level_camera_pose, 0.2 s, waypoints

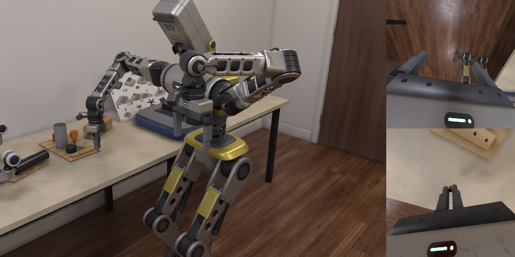R -423 785 1679, 0 100 0, 10 0 99, 9. L 7 441 1005, 0 100 0, -65 0 76, 110. Base. Camera 1528, 1 38 93, 100 -2 0
R394696670500600500510500599009 L502610501500600500435500576110 B500500500

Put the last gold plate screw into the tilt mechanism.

R394696670500600500510500599000 L501610501500600500435500576110 B484499524
